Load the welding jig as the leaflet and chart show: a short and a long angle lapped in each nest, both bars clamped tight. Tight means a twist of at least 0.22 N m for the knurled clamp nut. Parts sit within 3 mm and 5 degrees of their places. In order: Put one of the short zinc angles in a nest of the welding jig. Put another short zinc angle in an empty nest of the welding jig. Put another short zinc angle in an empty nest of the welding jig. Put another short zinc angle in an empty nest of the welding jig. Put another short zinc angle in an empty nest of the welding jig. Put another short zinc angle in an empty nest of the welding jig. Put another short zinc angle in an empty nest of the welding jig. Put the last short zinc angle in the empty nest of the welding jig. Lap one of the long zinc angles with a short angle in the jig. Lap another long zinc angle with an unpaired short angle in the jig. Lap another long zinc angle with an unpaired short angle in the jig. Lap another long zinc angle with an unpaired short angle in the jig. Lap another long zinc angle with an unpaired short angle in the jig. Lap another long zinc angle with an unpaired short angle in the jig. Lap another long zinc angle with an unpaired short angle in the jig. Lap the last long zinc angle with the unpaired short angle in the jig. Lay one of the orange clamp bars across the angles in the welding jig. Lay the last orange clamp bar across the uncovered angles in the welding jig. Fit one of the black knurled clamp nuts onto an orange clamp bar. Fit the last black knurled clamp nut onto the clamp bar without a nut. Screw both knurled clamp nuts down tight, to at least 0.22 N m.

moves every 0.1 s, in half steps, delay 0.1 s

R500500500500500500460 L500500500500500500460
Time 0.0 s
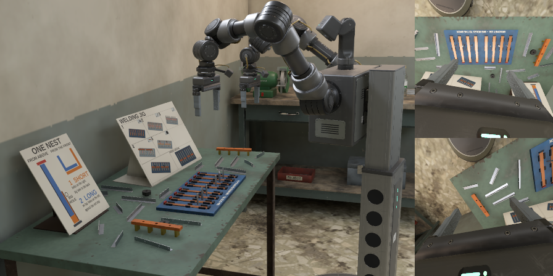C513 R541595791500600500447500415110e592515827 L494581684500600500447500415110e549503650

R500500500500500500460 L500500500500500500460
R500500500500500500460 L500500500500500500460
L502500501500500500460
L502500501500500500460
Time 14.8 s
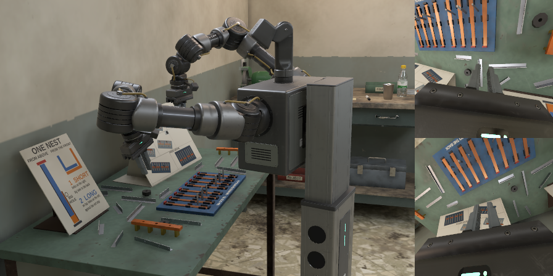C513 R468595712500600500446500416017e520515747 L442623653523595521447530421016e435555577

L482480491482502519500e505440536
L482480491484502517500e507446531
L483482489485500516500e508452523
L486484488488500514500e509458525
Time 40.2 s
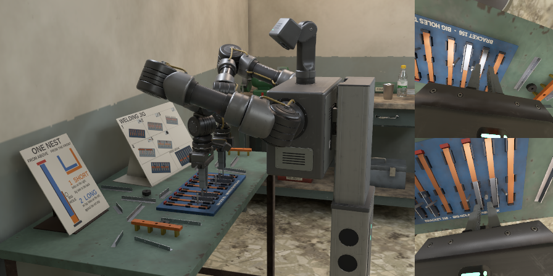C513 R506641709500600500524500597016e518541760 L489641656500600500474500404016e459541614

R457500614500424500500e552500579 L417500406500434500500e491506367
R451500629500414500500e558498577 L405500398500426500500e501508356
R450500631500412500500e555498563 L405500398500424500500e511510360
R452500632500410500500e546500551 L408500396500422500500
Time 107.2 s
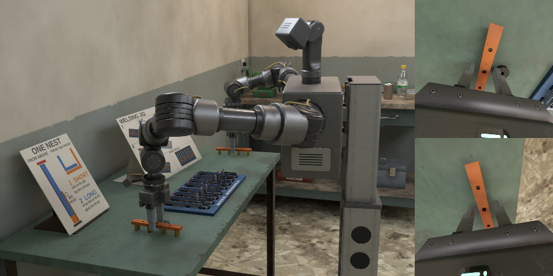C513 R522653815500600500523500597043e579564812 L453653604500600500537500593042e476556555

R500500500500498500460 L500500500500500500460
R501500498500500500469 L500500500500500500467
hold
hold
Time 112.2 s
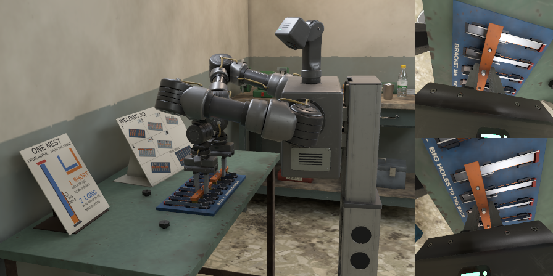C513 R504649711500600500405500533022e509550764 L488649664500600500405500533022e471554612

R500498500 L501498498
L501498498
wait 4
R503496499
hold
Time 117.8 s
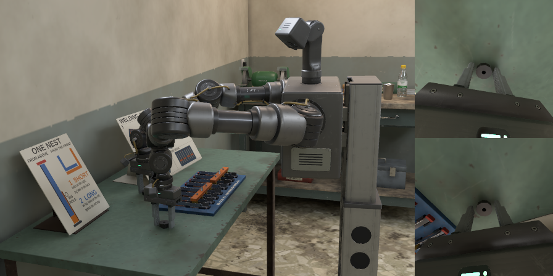C513 R435657687500600500419500559046e495569705 L458657614499600500410500543036e473559562

hold
hold
L502500501500500500493
R502492501500500500494 L502500501500500500504
R502478501
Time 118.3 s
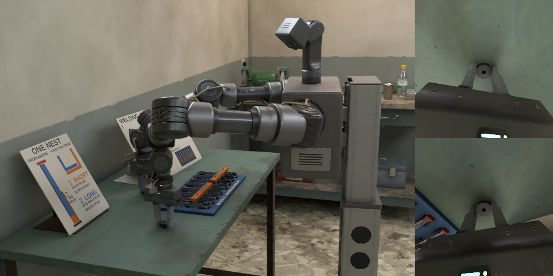C513 R435657687500600500419500559033e495569705 L458657614499600500410499543033e472559562

R509452506502492501500 L500492500
R526422510500480500500 L500480500
R556416520500456500500e509406590 L505454509500496500500e505464504
R591436532498430499500e514424626 L516424524500486500500e508446512
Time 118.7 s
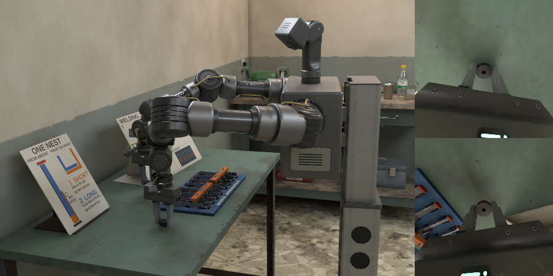C513 R438646688499600500414499550033e495560710 L458655614499600500410499543033e473558562

R615462542498408499500e523440636 L529414550500468500500e504444532
R628482547501396498500 L547436581498446499500e493460560
R636496548501390498500 L561464606499430497500e484478593
R638502549501388498500 L569486618501420498500e483492612
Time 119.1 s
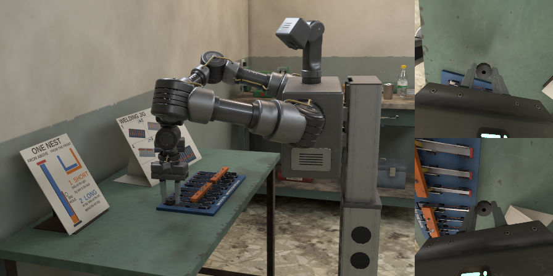C513 R462639696499600500401499488033e499546735 L465640626499600500401499516033e473548568

R636502548500390496500 L572496621501418498500e492484624
R638500549501390496500 L573500624500416500500e499484631
R630500546501396498500 L568500615500422500500e505494623
R616502540501408498500 L561500602502430501500e508506604
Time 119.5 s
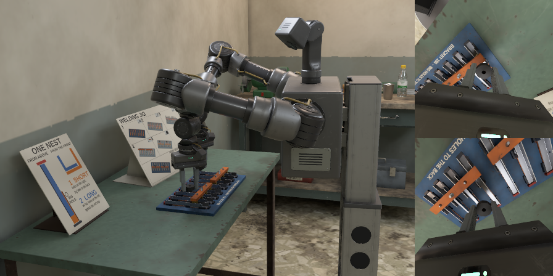C513 R489639706499600500438499422033e508537752 L480639651500600499408499460033e471545593

R585502530500432496500 L542500573502448501500
R550502516501460496500 L522500541503470499500
R521500506501482498500 L509500514501488498500
L502500501
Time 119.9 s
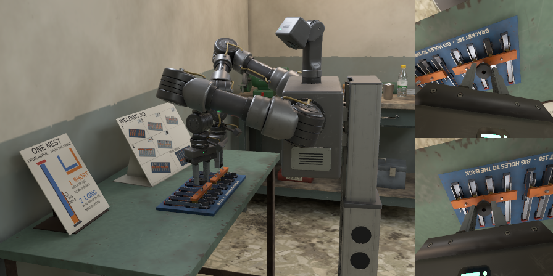C513 R504639711500600500474500403033e513535761 L488639664500600500425500434033e473546610

R501502498 L501502498
R500506500 L500504500
L499506502
R500504500
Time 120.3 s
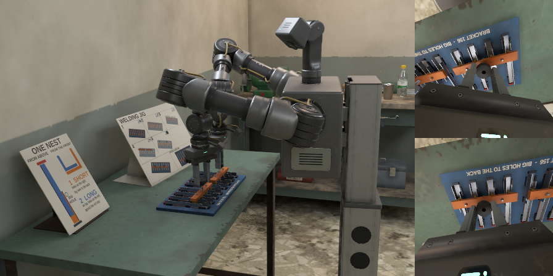C513 R504640711500600500476500403033e513535761 L488640664500600499425500434033e473547610

hold
L501500498
hold
hold
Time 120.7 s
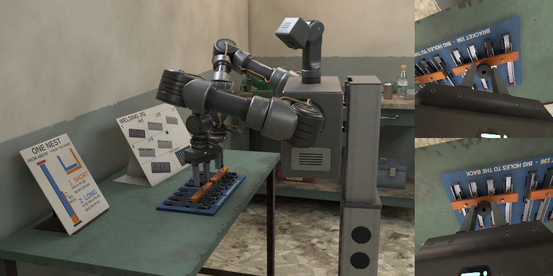C513 R504640711500600500475500403033e513535761 L488640664500600499425500434033e473547611

hold
R502504501500498500500 L500504500
R502508501 L501508498
R500512500 L501510498502500501500
R500512500 L500510500
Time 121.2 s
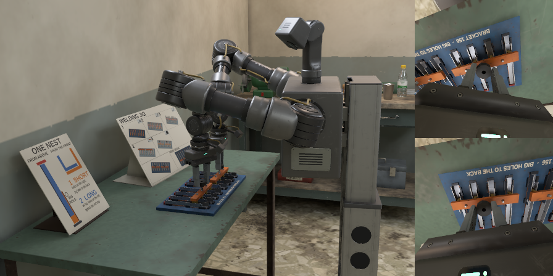C513 R504641711500600500476500403033e513536761 L488641664500600499425500434033e473548611

R500510500 L500510500
R500508500 L502510501
R500506500 L502508501
R500506500
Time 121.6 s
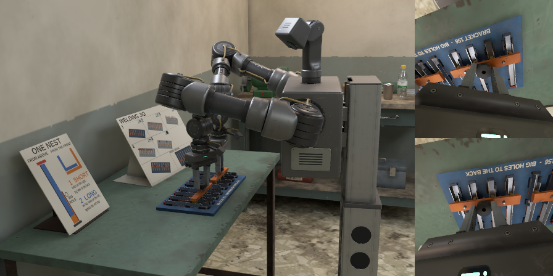C513 R504643711500600500476500403033e512538761 L488644664500600500425500434033e472550610

L500502500
hold
hold
R502502501500512500500 L500502500500512500500
R502502501500530500500 L500502500500530500500
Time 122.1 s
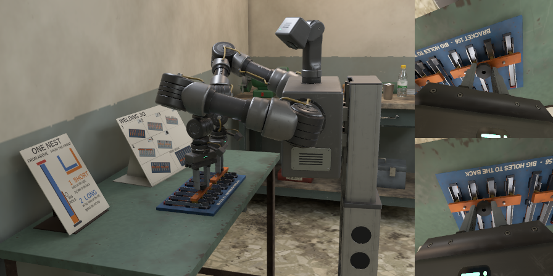C513 R504644711500600500476500403033e511539761 L488644664500600500425500434033e472550611

R502502501500564500500 L500502500500564500500
R502502501500594500500 L500502500500594500500e507482505
R502502501500614500500 L500502500500614500500
R502502501500620500500e499500497 L500502500500620500500
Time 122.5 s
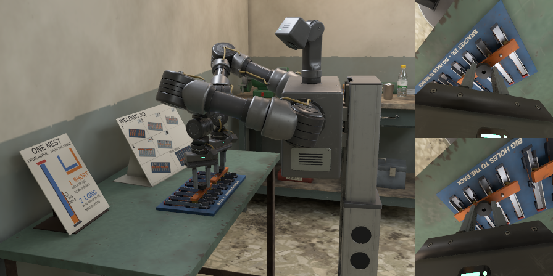C513 R504644711499600500425500433033e511539761 L488644664500600500401500488033e473547611

R502502501498622499500 L500502500500622500500
R502502501498622499500 L502502501500622500500
R502502501500622500500e499500497 L502502501500622500500e508482507
R502502501500622500500 L502502501500620500500
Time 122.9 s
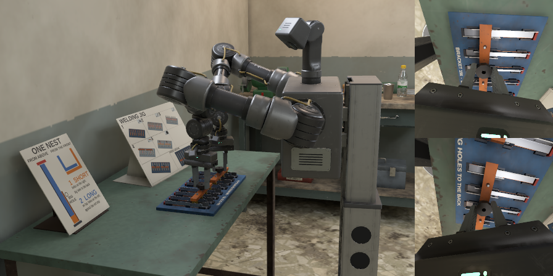C513 R504644711500600500400500502033e511540761 L488644664500600500419500559033e474545612

R502502501500622500500 L503502499500620500500
R502502501500620500500e498500499 L503502499500620500500
R502502501500622500500 L503502499500622500500
R502502501500622500500 L503502499500622500500e511480511
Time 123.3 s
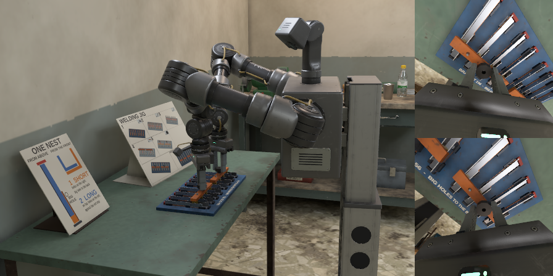C513 R504644711500600500444500583033e511539761 L487644664500600500502500600033e476541614

R502502501500620500500 L503502499500620500500
R503502499500620500500e499498502 L503502499500620500500
R503502499500622500500 L503502499500622500500
R503502499500622500500e499498502 L503502497500620500500
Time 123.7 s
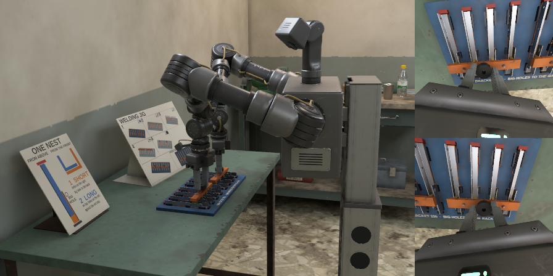C513 R504644711500600500515500599033e511540761 L488644664500600500569500573033e477538615

R503502499498622499500 L503502497500620500500
R503502499498620499500 L501502496500620500500e513482512
R503502499500622500500e499500502 L501502496500622500500
R503502499500622500500 L501502496500622500500
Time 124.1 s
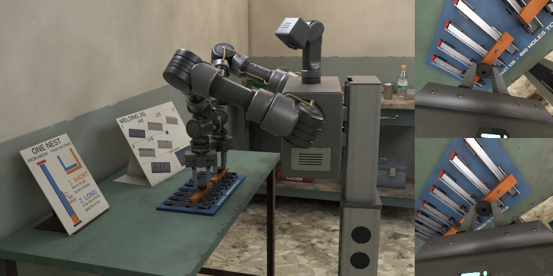C513 R504644711500600500584500554033e511540761 L488644665500600500600500497033e479535617

R503502499498622499500 L501502496500622500500
R503502499498622499500e501500503 L501502496500620500500e512484513
R503502499500622500500 L501502498500620500500
R503502499500622500500 L501502498500622500500
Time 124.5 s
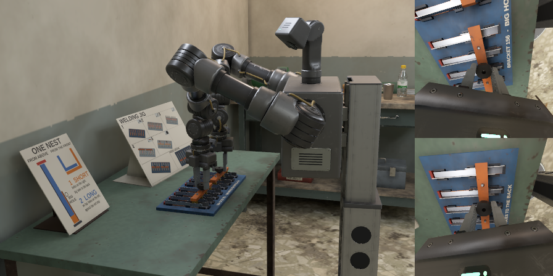C513 R504644711500600500596500472033e511540761 L488644664500600500564500423033e482531619

R503502499500620500500e499504502 L501502498499618502500
R503502499498612499500 L501502498499610502500
R503502499498584499500 L501502498500582500500
R503502499498550499500 L501502498500552500500e509492510
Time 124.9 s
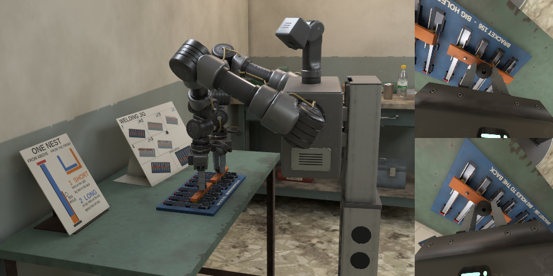C513 R504644711500600500547500412033e511540761 L488644664500600500490500401033e484529621

R503502499500524500500 L501502498500524500500
L501502498500508500500
hold
hold
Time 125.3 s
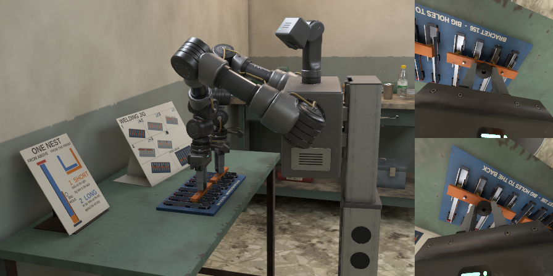C513 R504644711499600500533500406033e511541762 L488644664500600500474500404033e485527622

R500500500 L500500500
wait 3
R503500499500488500514 L500500500500488500515
R503500499500470500510 L500502500500470500509
R503502499501436498500 L500502500500436500500
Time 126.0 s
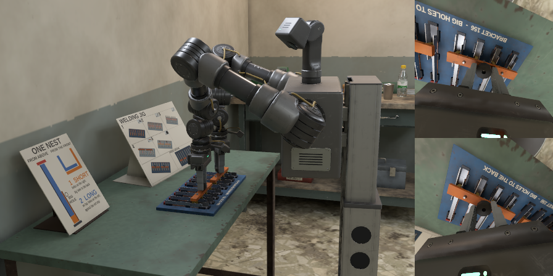C513 R504644711500600500538500408039e511541762 L488644664500600500479500402033e485527622

R500500500501404498500e500500500 L500502500500406500500e476530480
R500500500500386500500 L500500500500388500500
R498500499500382500500e501496498 L499500497500384500500
R500500500500378500500 L500500500500382500500
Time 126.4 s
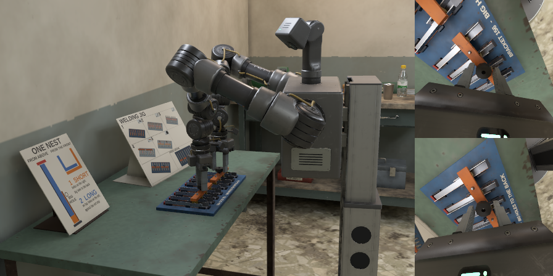C513 R504644711500600500587500452043e511541762 L488644664500600500544500410042e481532619

R500500500500380500500 L502500501500382500500
R502500501500378500500e500498500 L500500500500380500500
R500500500500378500500 L500500500500380500500
R500500500500380500500 L500500500500382500500
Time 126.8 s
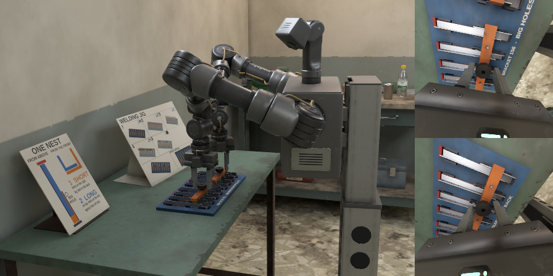C513 R504644711500600500594500535043e511541762 L488644664500600500596500473042e479536616

R500500500500380500500e499498497 L500500500500382500500e492514493
R500500500500380500500 L500500500500382500500
R500500500500380500500 L502500501500382500500
R500500500500380500500e501498498 L501500498500382500500e493516495
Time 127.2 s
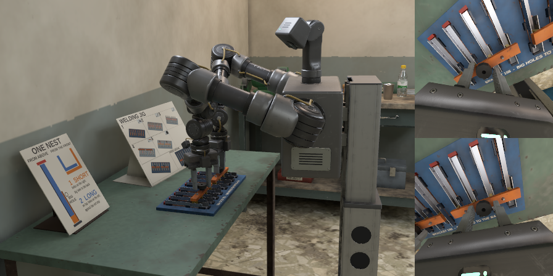C513 R504644711500600500536500593043e511540761 L488644664500600500585500553042e477539614

R500500500499378502500 L500500500500380500500
R500500500499378502500 L501500498500380500500
R502500501500380500500e501498498 L500500500500382500500
R500500500500378500500 L500500500500382500500
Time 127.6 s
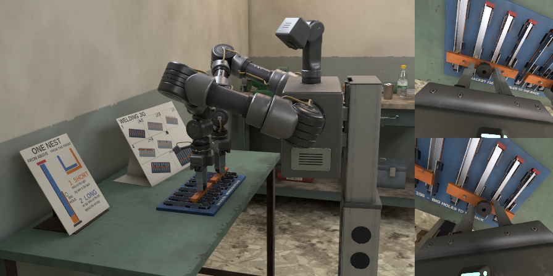C513 R504644711500600500453500588043e511541762 L488644664500600501516499599042e475543613

R500498500500380500500 L500500500500382500500e496512499
R500498500500378500500 L501500498498380499500
R500500500500378500500e499496497 L502500501500380500500e499502502
R500500500500380500500 L500500500500382500500
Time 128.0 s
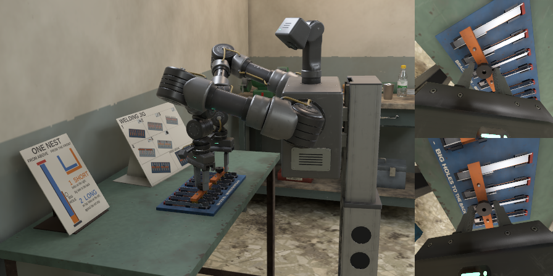C513 R504644711500600500402500521043e511540762 L488644664500600500437500578042e474546612

R500500500500380500500 L500500500500382500500
R501500498500378500500 L501500498500380500500e495514496
R500500500500380500500 L500500500500382500500
R500500500500382500500e501496496 L500500500500384500500
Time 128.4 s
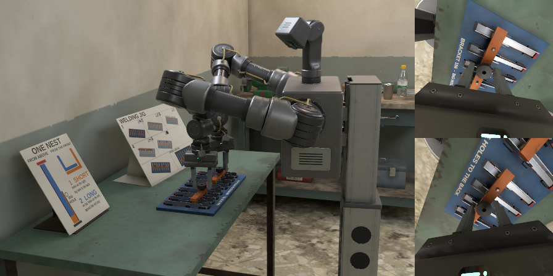C513 R504644711500600500427500432043e511540762 L488644664500600500400500495042e473549611

R502500501500390500500 L500500500500392500500
R500500500500416500500 L500500500500418500500
R500498500500448500500 L500500500500450500500e499504502
R500500500500476500500 L502500501500478500500
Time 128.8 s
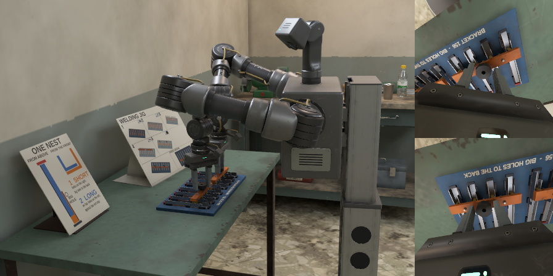C513 R504644711500600500475500403043e511540762 L488644664500600500418500442042e472551611

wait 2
L500500500
hold
R500500500500500500486 L500500500500500500486
hold
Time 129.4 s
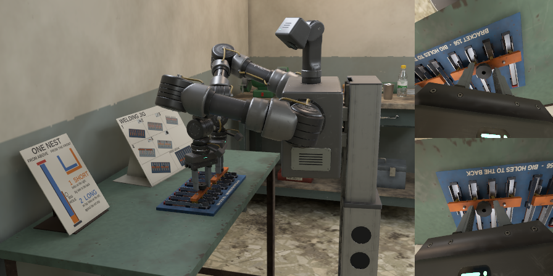C513 R504644711500600500481500402043e511540762 L488644664500600500422499438042e472551611

hold
hold
hold
R500500500500500500493
R500500500500508500504 L500500500500506500493
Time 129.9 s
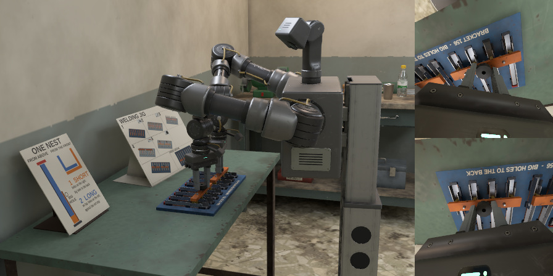C513 R504644711500600500481500402033e511540762 L488644664500600500422499438033e472551611

R500500500500520500500 L500500500500518500504
R500500500500546500500 L500500500500546500500
R500500500500580500500e500496496 L500500500500578500500e504486501
R500500500500608500500 L500500500500604500500
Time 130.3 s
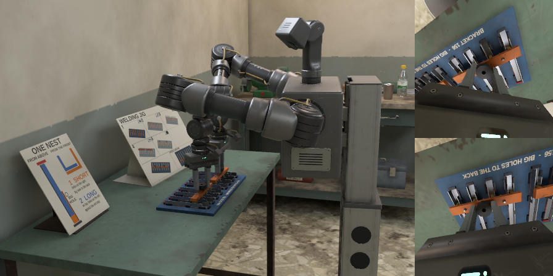C513 R504644711500600500460500409033e511540762 L488644664500600500410500456033e472551611

R500500500500618500500 L500500500500614500500
R502500501500622500500e500500500 L502500501500620500500e507482505
R502500501500622500500 L502500501500620500500
R502500501500620500500 L502500501500620500500
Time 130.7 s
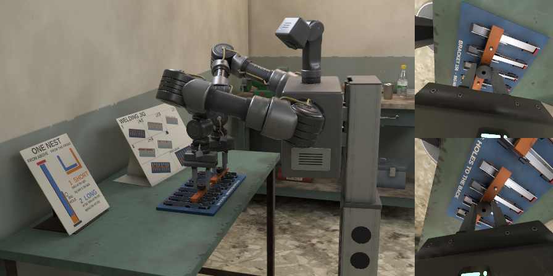C513 R504644711500600500405500468033e511540761 L488644664500600500406499535033e473547611

R502500501500620500500e500500500 L502500501500618500500
R502500501500620500500 L502500501500618500500e508482507
R502500501500622500500 L503500499500620500500
R502500501500620500500 L503500499500620500500
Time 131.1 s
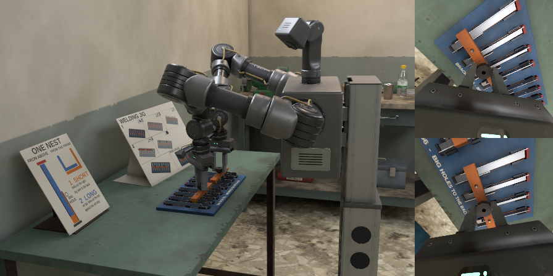C513 R504644711500600500413500550033e511540761 L487644664500600501463499593033e474544612

R502500501500624500500e500498500 L503500499500620500500e510482508
R504500501500622500500 L503500499500620500500
R504500501500622500500 L503500499500620500500
R504500500500622500500e500500500 L503500499500620500500
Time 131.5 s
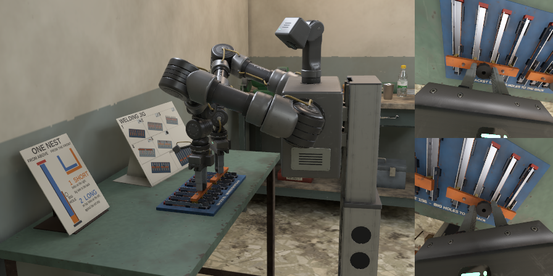C513 R504644711500600500481500598033e511540761 L487644664500600500545499589033e476540614

R504500500500622500500 L503500497499620502500
R504500500498622499500 L503500497499620502500e511480511
R503500499498620499500 L503500497500618500500
R503500499500620500500e500498500 L501500496498618499500
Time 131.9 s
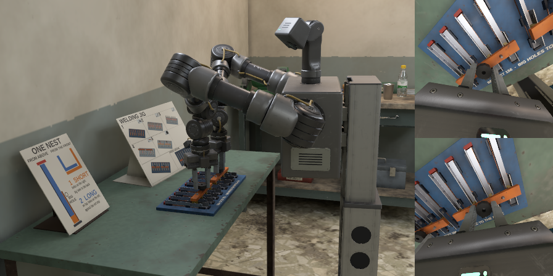C513 R504644711500600500571500571033e511541762 L488645665500600501599500515033e478536616

R503500499500620500500 L501500496500618500500
R503500499500622500500 L501500496500620500500e514480512
R503500499500624500500 L501500496499620502500
R503500499500622500500e500498500 L501500498499620502500
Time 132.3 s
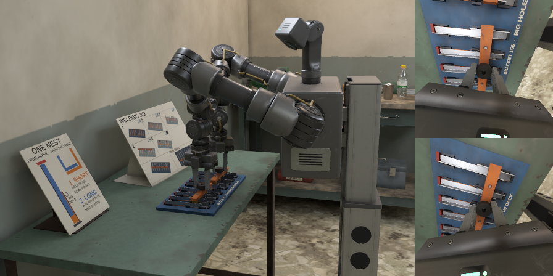C513 R504644711500600500600500504033e511541762 L488645665501600500584500445033e480534617

R503500499500622500500 L501500498499620502500
R503500499500620500500 L501500498500618500500
R501500498500616500500e500500500 L501500498500614500500e514484514
R501500498500598500500 L501500498500596500500
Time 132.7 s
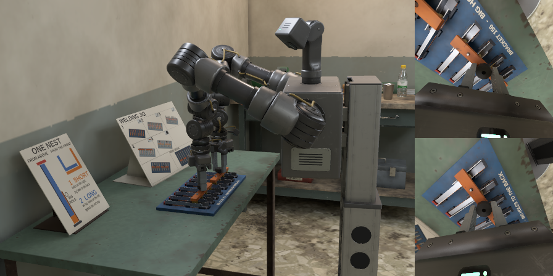C513 R504645711500600500569500427033e511541762 L488645664500600500515500401033e482531620

R501500498499568502500 L501500498500566500500
R501500498500536500500 L500500500500534500500
R501500498500514500500 L500500500500514500500
hold
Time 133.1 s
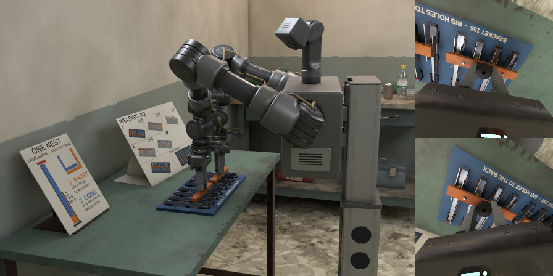C513 R504645711500600500533500406033e511541762 L488645664500600500474500403033e484529621

hold
R501500498500486500515 L500500500500486500514
R501500498500468500509 L500500500500468500509
R500500500500434500500e501496498 L500500500500436500500
